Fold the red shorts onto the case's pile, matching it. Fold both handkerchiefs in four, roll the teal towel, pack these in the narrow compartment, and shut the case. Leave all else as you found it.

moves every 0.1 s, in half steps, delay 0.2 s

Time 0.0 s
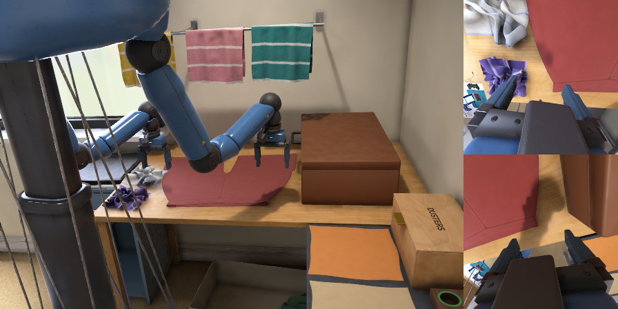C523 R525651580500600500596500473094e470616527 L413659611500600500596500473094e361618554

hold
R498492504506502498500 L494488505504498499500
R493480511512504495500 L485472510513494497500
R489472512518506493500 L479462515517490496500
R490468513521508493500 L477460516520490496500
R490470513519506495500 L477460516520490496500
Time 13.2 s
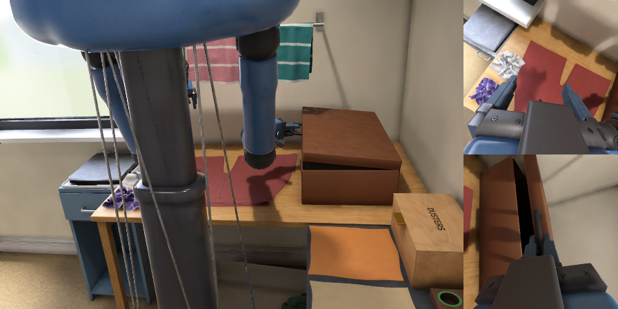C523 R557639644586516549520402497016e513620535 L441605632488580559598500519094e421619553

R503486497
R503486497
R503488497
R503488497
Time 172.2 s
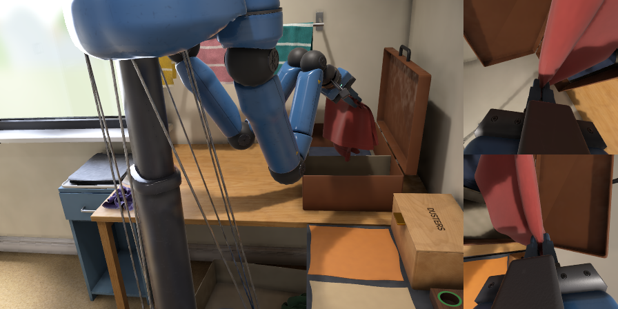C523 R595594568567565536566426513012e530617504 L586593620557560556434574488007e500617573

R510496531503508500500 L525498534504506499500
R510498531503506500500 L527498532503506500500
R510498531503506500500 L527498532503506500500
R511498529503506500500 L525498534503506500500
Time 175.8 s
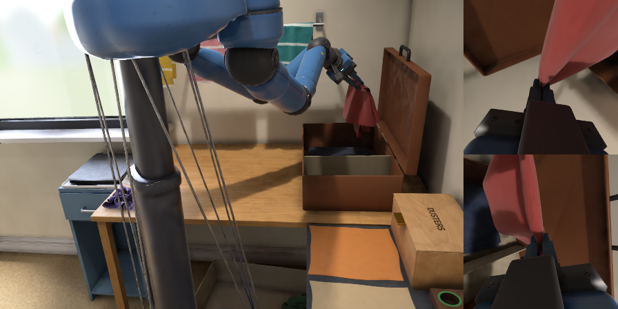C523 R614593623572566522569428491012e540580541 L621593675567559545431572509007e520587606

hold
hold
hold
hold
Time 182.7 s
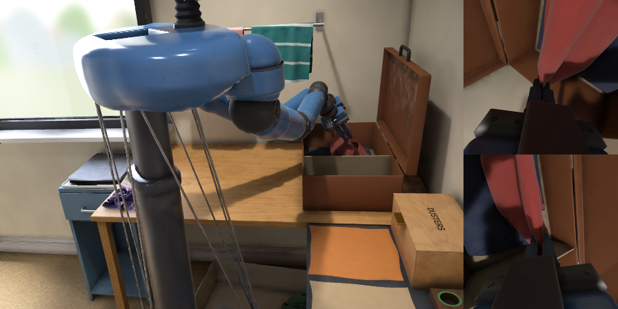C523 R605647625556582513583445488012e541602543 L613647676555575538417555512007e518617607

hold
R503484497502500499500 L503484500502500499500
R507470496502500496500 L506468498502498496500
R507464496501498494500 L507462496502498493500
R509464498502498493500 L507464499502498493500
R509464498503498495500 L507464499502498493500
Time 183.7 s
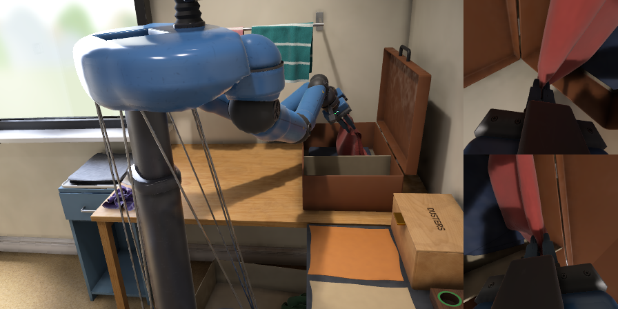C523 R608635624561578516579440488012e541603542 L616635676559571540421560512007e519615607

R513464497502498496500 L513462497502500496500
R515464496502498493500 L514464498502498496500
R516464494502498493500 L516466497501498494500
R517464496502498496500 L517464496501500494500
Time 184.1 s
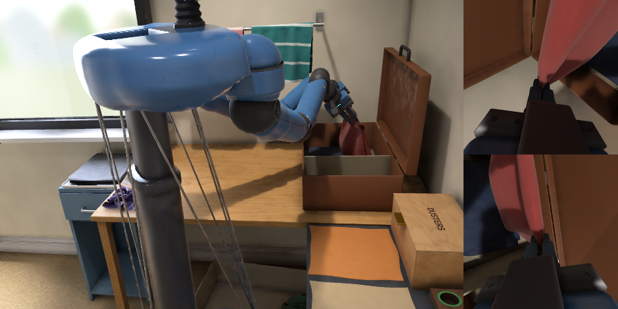C523 R611628624564575518577437489012e542603542 L619627675561568541423563511007e521613607

R516464497502498496500 L517464499502500496500
R515466496503498495500 L517468499502500496500
R517470496 L519472497502498496500
R522478495502498496500 L523480496
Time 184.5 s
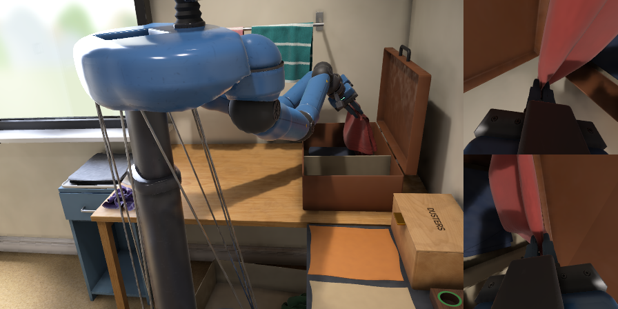C523 R615620623566572520575435489012e544601542 L622620675564565541425566511007e524608608

R526484494 L526484497
R528490493 L526490497502500499500
R529492494503498500500 L529492497
R526494494 L530496496
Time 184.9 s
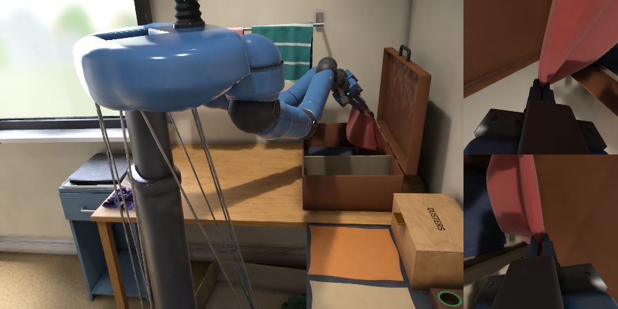C523 R620616622567571521574433489012e547599542 L628616674564565541426566511007e527603608

R526494494 L527496495
R516494494502500499500 L514496498
hold
R499498498
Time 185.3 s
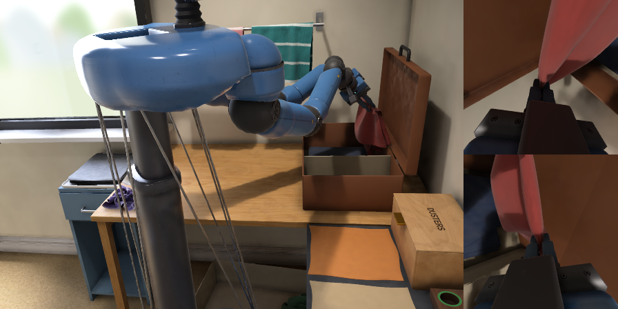C523 R626616622567571522574433489012e550597541 L634615673564564541426567511007e530597608

R497498500
L500498503
hold
hold
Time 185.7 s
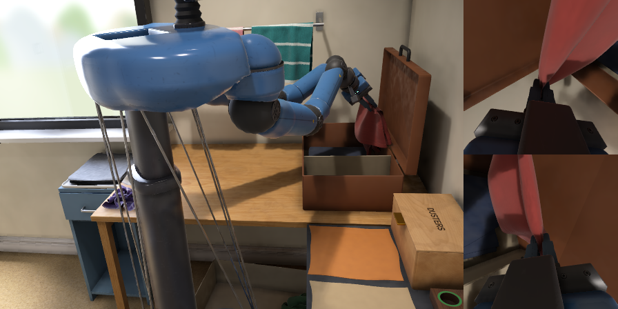C523 R626615622567570523574433489012e550597541 L634615673564564541426567511007e530597608

hold
hold
hold
hold
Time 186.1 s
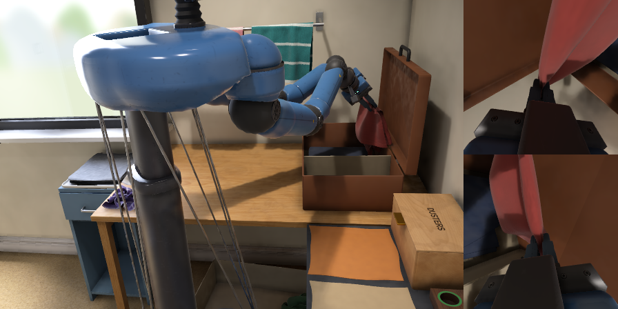C523 R627616622567570523574433489012e550597541 L634615673564564541426567511007e530597608

hold
hold
hold
hold
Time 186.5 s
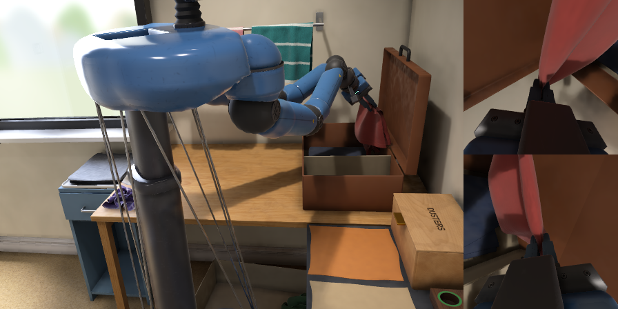C523 R627616622567570523574433489012e550597541 L634615673564564541426567511007e530597608

hold
hold
hold
hold
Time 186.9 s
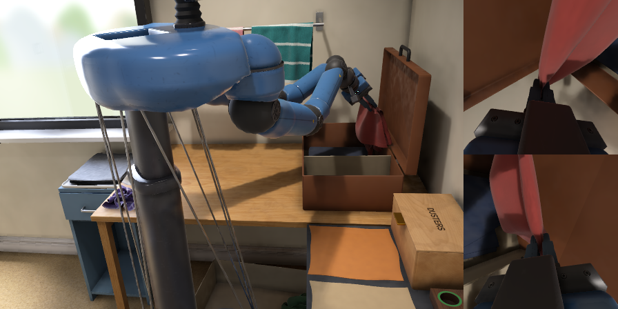C523 R627616622567570523574433489012e550597541 L634615673564564541426567511007e530597608

hold
hold
R499510498 L498512501
R499522498 L498524501
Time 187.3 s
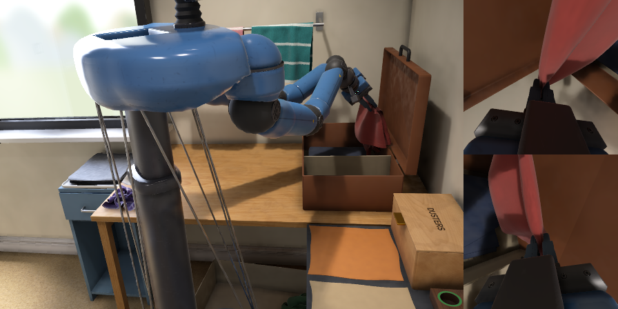C523 R627616622567570523574433489012e550597541 L634615673564564541426567511007e530597608

R499530498500500497500 L500530503500500497500
R499528498 L500530503
R496528498 L498530501
R496528498 L498530501
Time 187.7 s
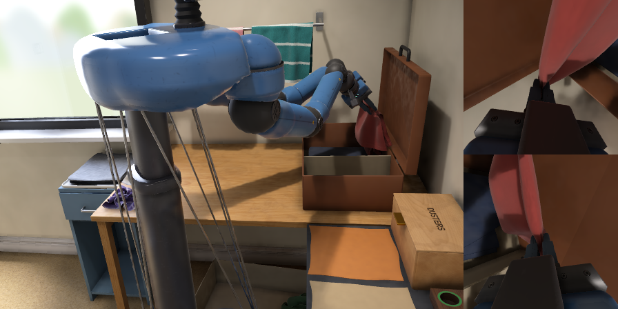C523 R627621622568570523573433489012e549600540 L634620673565564541427568511007e529600607

R499528498502500499500 L498528501500498497500
R499528498 L500530503
R499528498500500497500 L500530503
R497530497 L497530503502500499500
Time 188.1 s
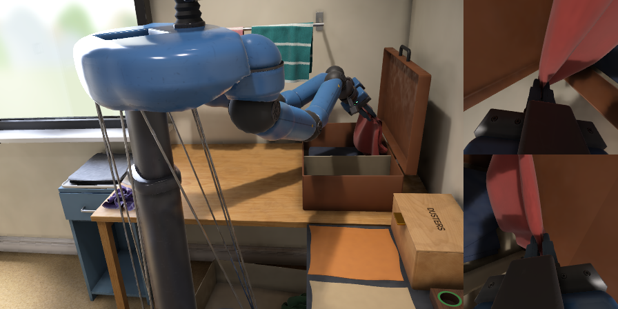C523 R627627622568569523573432489012e548602540 L634626673566563541428568510007e529601607

R496530498 L497530503
R497528500 L498530504
R499528498500500497500 L500530503500500497500
R497526497 L500528503
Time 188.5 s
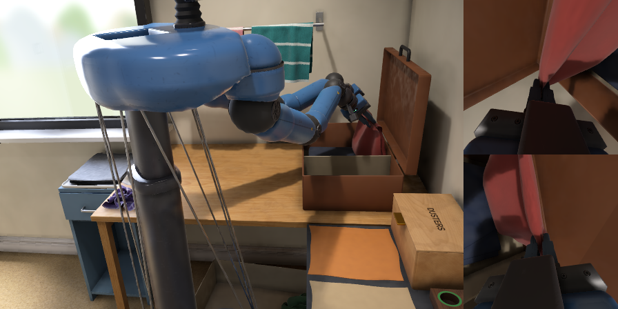C523 R626633622569569523572431489012e548604539 L634633673566563541428569510007e528603607

R496516498 L497516503502498499500
hold
R497500497
hold
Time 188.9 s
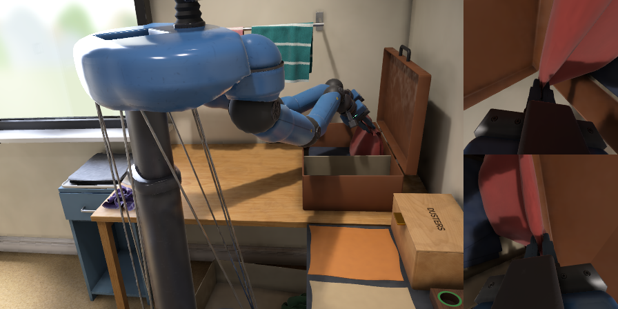C523 R626638622570568523571431489012e547605538 L634638673567562541429570510007e527604607

R499500498
L500502503
hold
hold
hold
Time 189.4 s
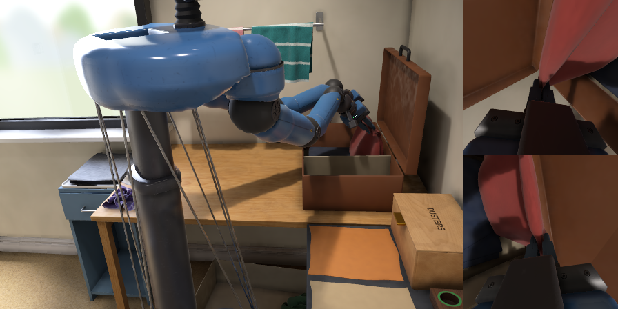C523 R627638622570568523571431489012e547605538 L634638673567562541429570510007e527604607

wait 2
R484500500500500503500 L484500506501500502500
R470500501499502506500 L470502507501500504500
R464500504499502506500 L465502508502500506500
R464500504499502506500 L465500508502500506500
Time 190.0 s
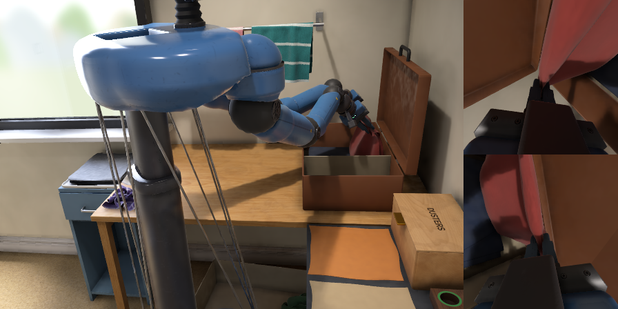C523 R624638622568570522573432489012e546606539 L631638674566564540428568510007e526607607

R466500502498502507500 L465500508502500506500
R466500502498502507500 L467504507501500507500
R466500502499502506500 L467502507501500507500
R466502502499502506500 L465502508501502507500
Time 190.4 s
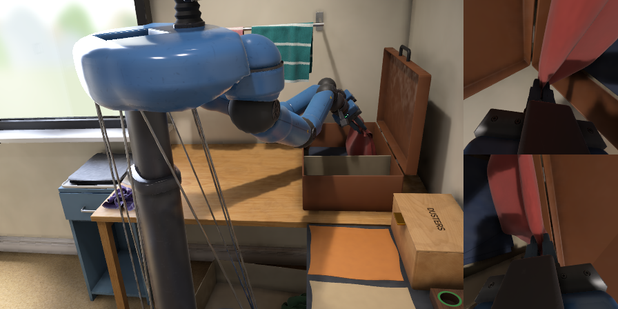C523 R616638623565573520576436489012e543606540 L623638675563567540424564511007e522612607

R464502504498502507500 L465502508
R464500504498502507500 L467502507502500506500
R464502504498502507500 L467504507502500509500
R466504502499502508500 L465504508501500507500
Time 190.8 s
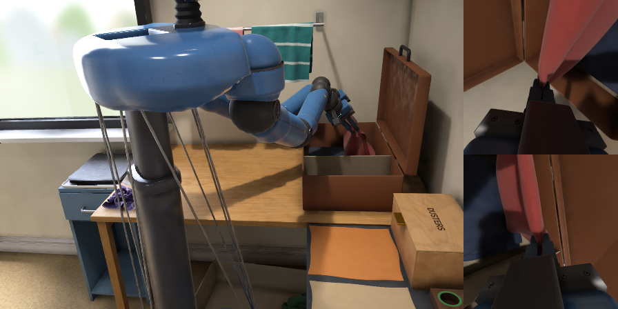C523 R609639624562576519578439489012e541606541 L617639676560569540422561512007e519616607

R466508502500502510500 L464508507501500507500
R464510504499502511500 L464510507500500510500
R463512505499502511500 L464514507502500512500
R464514504499502511500 L464516507503500513500
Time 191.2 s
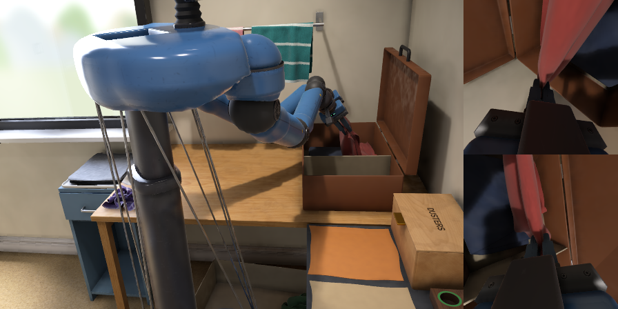C523 R602640625557580517582444488012e539606542 L610640677556573539418556512007e516619607

R463516502500500513500 L464516507503500513500
R464514504500500513500 L465514505502500512500
R466514502500502513500 L465516505500500513500
R467516504500502513500 L467516507500500513500
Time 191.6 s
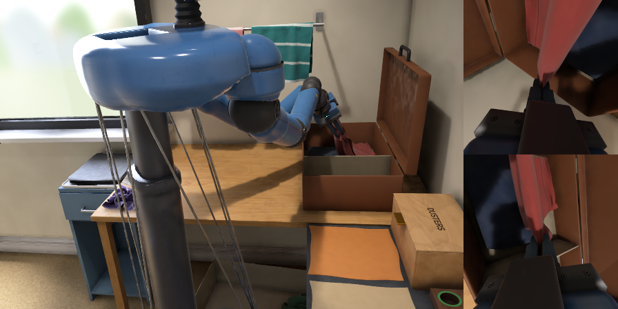C523 R595643626550585517586451488012e537606542 L603643678550577540414549513007e513621607

R470518504500500513500 L471518506503500513500
R473520502502500514500 L474522503503500513500
R477522501502500514500 L477522504502500514500
R480522501502500514500 L477524504503500516500
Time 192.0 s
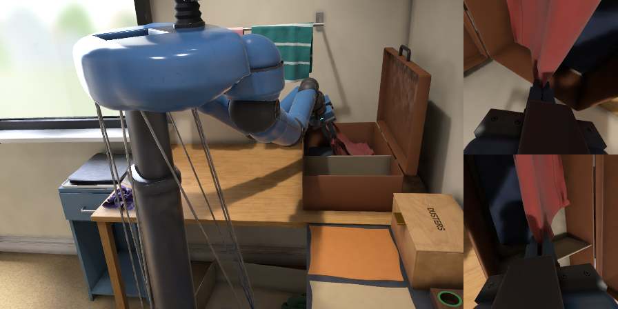C523 R589647627542589517590460487012e536606543 L596647679542581540410541513007e512623607

R480522501502500514500 L480522504504500515500
R477522501503500516500 L480522504503500513500
R477522501503500516500 L478522502503500513500
R480520501503500513500 L480522504503500513500
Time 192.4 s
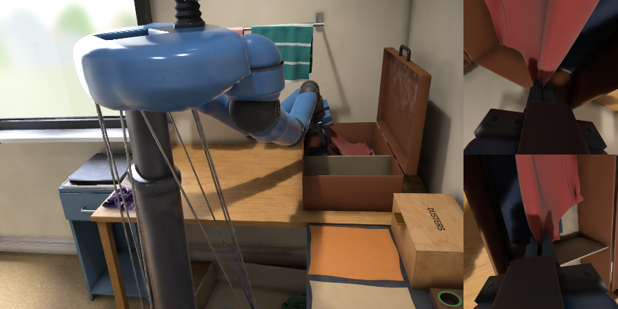C523 R584652628533593518594470486012e537606543 L592652680534585541406531514007e512623607

R487512500 L488514502502500509500
R496504498500500503500
hold
hold
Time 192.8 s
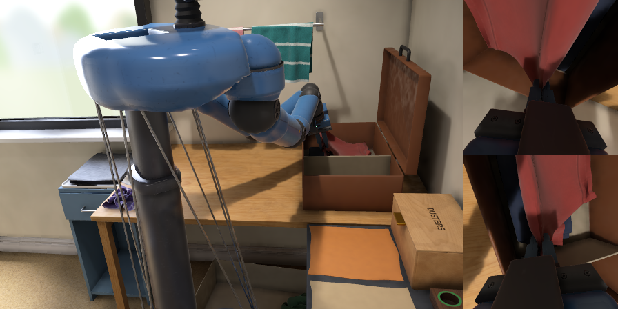C523 R582655628527594519596475486012e537606542 L589656680529586542404525514007e512623606

hold
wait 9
R509486498499500496500 L509486498501500494500
R520474496500500490500 L520474496500500490500
R525466495498500488500 L526468497498500488500
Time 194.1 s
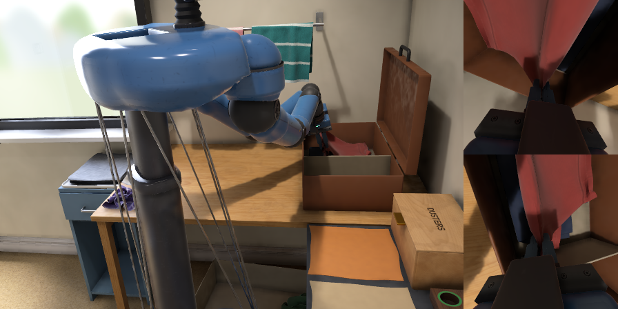C523 R583655628528594519595474486012e537606543 L590655680530586542405526514007e512623606

R523466494497500487500 L526466494498500486500
R523466494498500486500 L525466495498500486500
R523468496498500486500 L525468495498500486500
R525468495497500487500 L526466497498500486500
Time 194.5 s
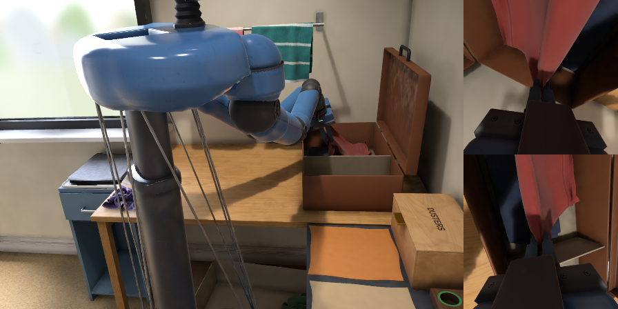C523 R588648627538591517592464486012e537605543 L596648679538583540408535514007e513621607

R525466495498498488500 L527466495500500487500
R527466495500498487500 L529466494500498487500
R529466494500500487500 L529466494500498487500
R529466494501500489500 L530466496500500490500
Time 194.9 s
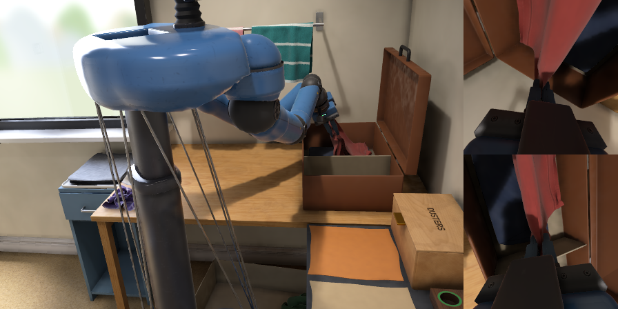C523 R594641626546587517589456487012e538604543 L602641678546579540411545513007e515619608

R530466493501498489500 L530468496500500490500
R530466493501498489500 L530466496501498489500
R532466494500498487500 L530466496501498489500
R532466494500498487500 L532466494500500487500
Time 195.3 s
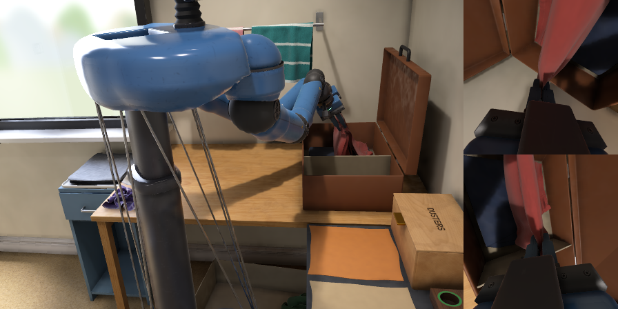C523 R601634625553583517585449488012e540603543 L608634677552576540415552512007e518616608

R529466494501498489500 L530468496500500487500
R529466494501500489500 L530468496501498489500
R530466493501500489500 L532466494502498490500
R533468493502498490500 L535468495502498490500
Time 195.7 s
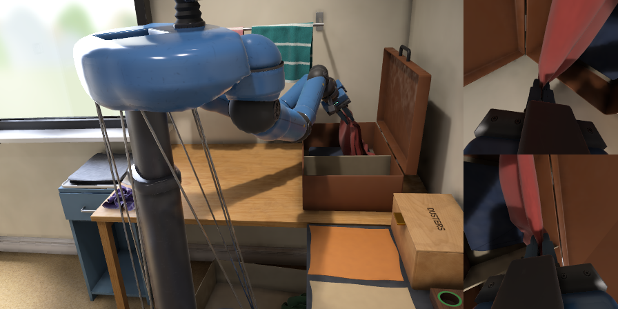C523 R608627624560578518580442489012e542602543 L615627676558571540420559511007e521612608

R536470493502498490500 L535470495501498492500
R535470492501498492500 L535470495501500492500
R535470492502498493500 L535472495501500492500
R536474493502498493500 L535476495502498493500
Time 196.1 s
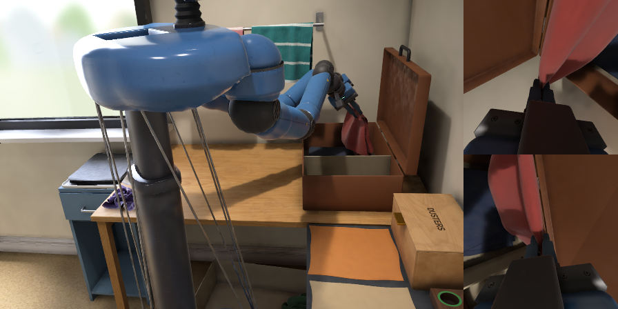C523 R615621623564574520577437489012e544600543 L623621675562568540423563511007e525607608

R533480493502498493500 L533480496502498493500
R529486494 L530486496
R526492494502498496500 L526492497500500497500
R521500493502498496500 L522502498500500497500
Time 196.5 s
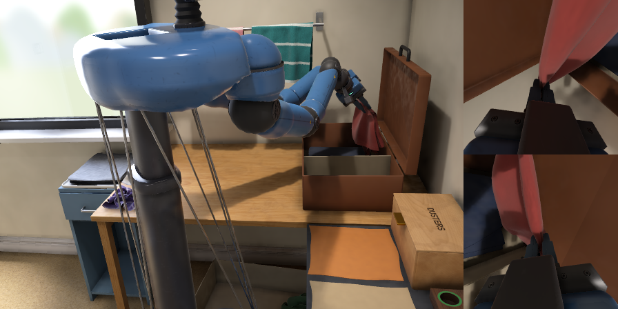C523 R623617622567571521574434489012e548598542 L631616674564565541426566511007e528601608

R516508494502498496500 L516510497502498496500
R510514497 L510516500502498496500
R506520498500500497500 L506522501
R502524499 L501526502500500497500
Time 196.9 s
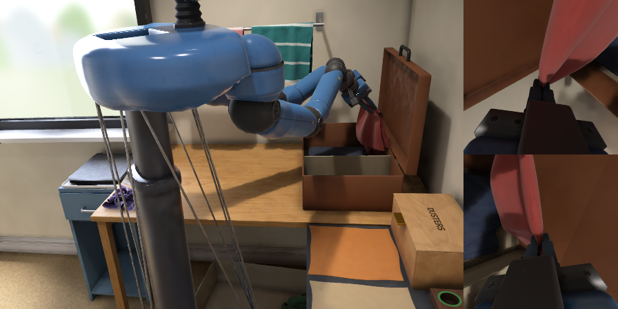C523 R627618622568570523573432490012e549598541 L635618673565564541427568511007e530598607

R499528498500500497500 L498530501
R497530497 L497532503
R497530497 L498530501
R499530498 L498532501
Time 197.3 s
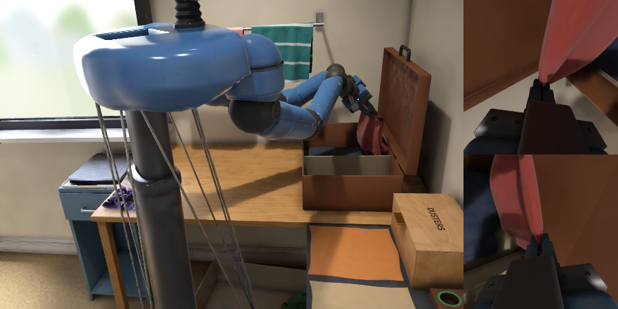C523 R627625622569569523572431490012e549601540 L635625673566563541428569510007e529600607

R499534498 L498536501
R497536497 L498536501
R497536497 L498536501
R499536498 L498536501
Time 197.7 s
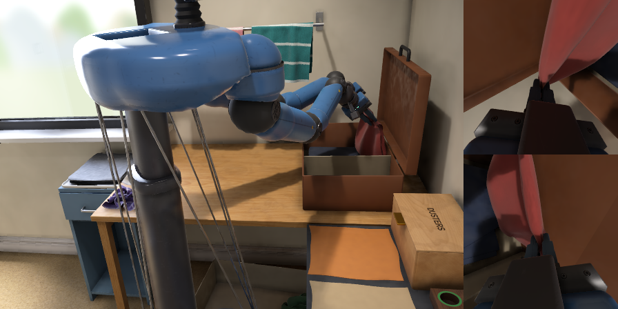C523 R627632621569569523572431489012e548603539 L635632673566563541428569511007e529601607

R499532498 L497534503
R499520498 L497522503
hold
R497500497 L498500501
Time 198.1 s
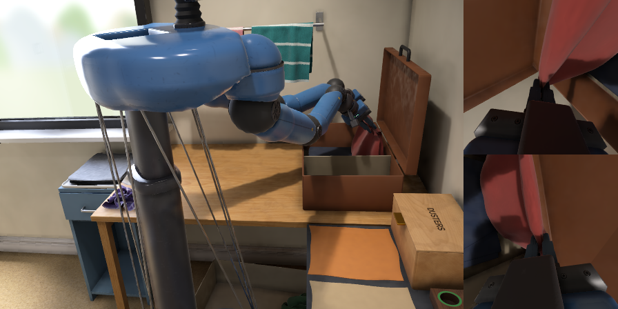C523 R628639622569569523572431489012e548604539 L635639673566563541428569511007e528602607

hold
hold
hold
hold
hold
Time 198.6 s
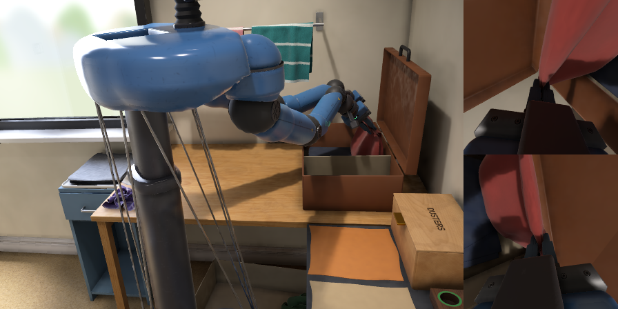C523 R628639621569569523572431489012e548604538 L635639673566563541428569511007e528602607

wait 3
R483500501498500501500 L483502504501500502500
R467502504498502504500 L467502507501500504500
R459504503498502507500 L460504508499500506500
R459504503499502508500 L460504508499500508500
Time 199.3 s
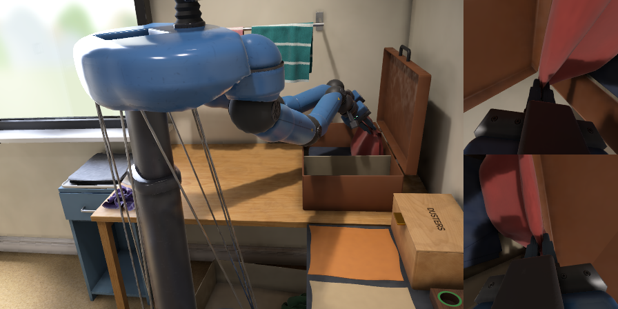C523 R626639622568570522573432490012e547605539 L633639673565564541427568511007e526606606

R461502503499502508500 L461506506499502508500
R463502502498502507500 L462504508501502507500
R463504505498502507500 L462506508501500507500
R463506505499502508500 L462508508501500507500
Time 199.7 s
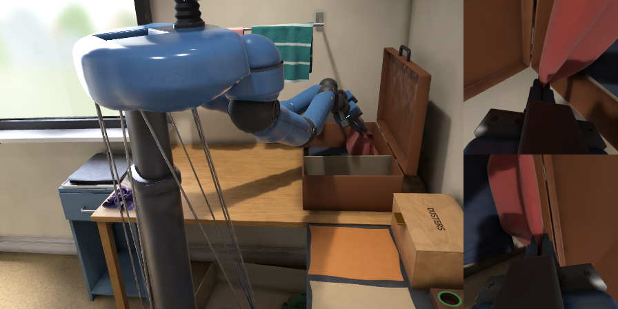C523 R617640623564574520576436489012e544606540 L625640674562568539424564511007e522612607

R464510504499502508500 L464512507500502510500
R466514502499502508500 L465516505500502510500
R468518503499502511500 L467520507500500510500
R468520503499502511500 L467522507502500512500
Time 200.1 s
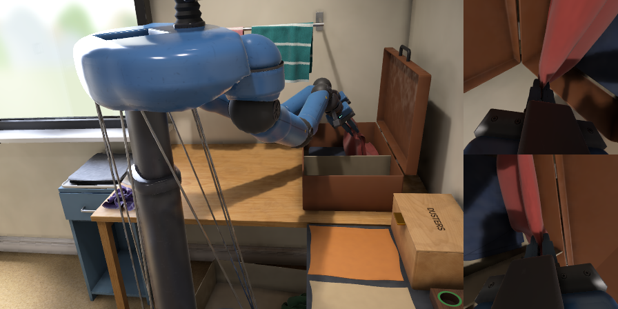C523 R609642624560578519580441489012e541606541 L617641676558571539420559512007e519615607

R471520503499502511500 L468522506502500512500
R471522503499502511500 L470522504502500512500
R473520502500500513500 L473522505502500512500
R474522503500500513500 L473524505502500512500
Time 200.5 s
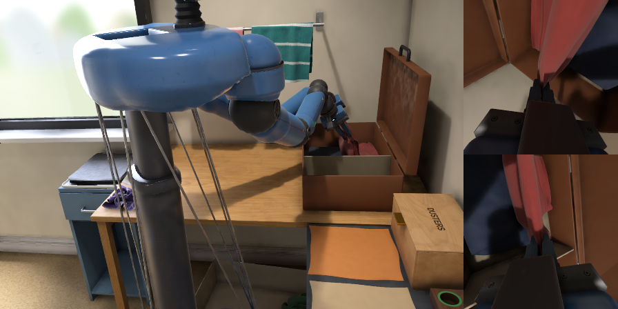C523 R603646625554582517584448488012e540606542 L611646677553576539416552512007e517618607

R476522502500500513500 L475524505502500512500
R476522502502500512500 L475526505502500512500
R478522502502500512500 L477526504503500513500
R478522502500500513500 L477524504503500513500
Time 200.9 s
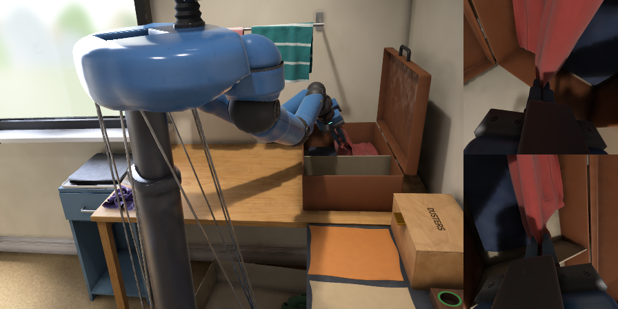C523 R598651626546587517589455487012e539606542 L606651677547579539412545513007e516619607

R478522502500500513500 L477522504502500512500
R478520502500500510500 L477522504502500512500
R486512502501500507500 L484514503
hold
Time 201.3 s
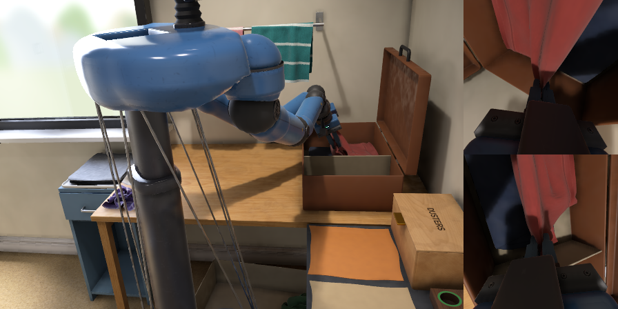C523 R593656626539590517592463487012e539605542 L601656678540583540408537514007e515620606

L497500500501498502500
hold
L500500500
hold
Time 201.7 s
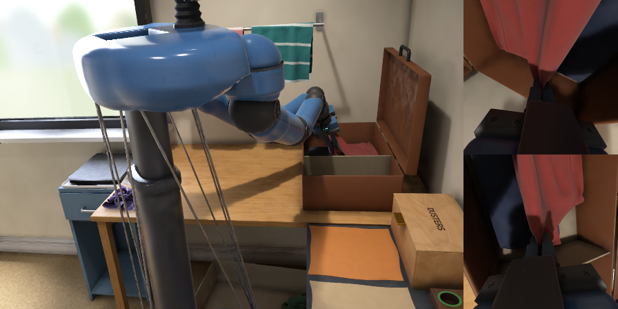C523 R592658626537591518593465487012e539605542 L600657678537583541407535513007e515621606

hold
R497500500500500503500 L498500501500500503500
R494504499502500506500 L493504501501500504500
R490506500502500509500 L490506500502500509500
R489508499502500509500 L488508502503500510500
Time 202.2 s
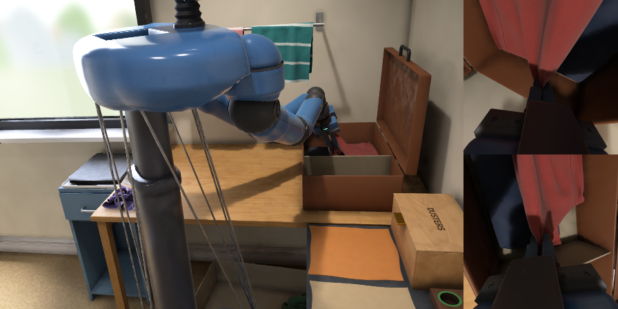C523 R592658627536592518593466487012e540605542 L599658678536584541407534513007e515620606

R488506502502500509500 L490506503502500509500
R490508500502500509500 L488508502500500510500
R490504500502500509500 L490506503502500509500
R489506499500500510500 L491508502502500509500
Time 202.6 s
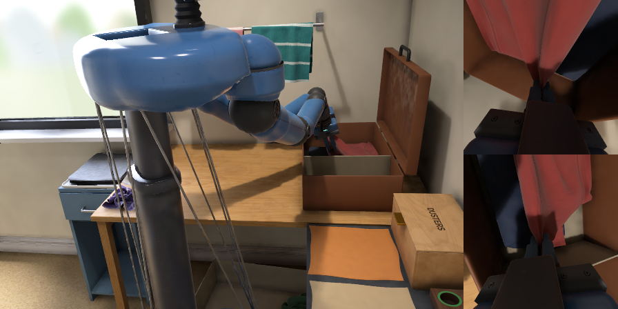C523 R589660627530593519595472486012e540605542 L597660679531586541405528514007e516619606

R487508500502500512500 L490508500502500509500
R490508500503500510500 L488506502502500509500
R490506500502500509500 L488508502500500510500
R490506500502500509500 L490508503503500510500
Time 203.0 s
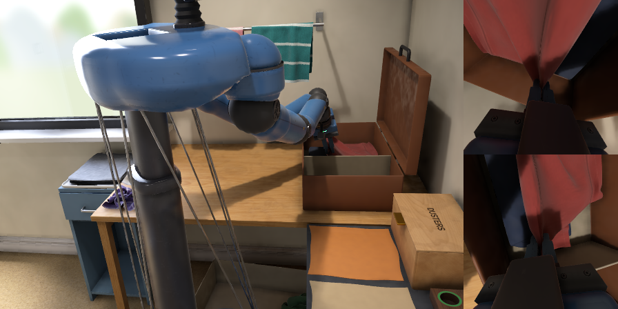C523 R587661627523595520597479486012e541604542 L595661679525587542403521514007e516619606

R490506500503500510500 L490508503503500510500
R490508500503500510500 L490508500502500509500
R490508500502500509500 L490506500502500509500
R490506500502500512500 L490508503503500510500
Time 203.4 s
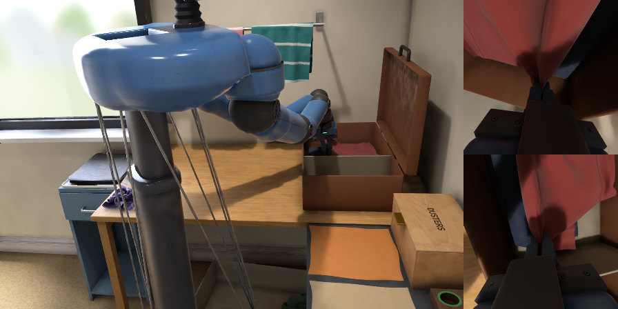C523 R585663628517596522598486485012e542604542 L593663679519588543402514514007e517617607

R490506500502500512500 L490506503505500512500
R490506500503500510500 L488508502505500512500
R488508502505500512500 L488508502503500510500
R490508500505500512500 L491508502502500512500
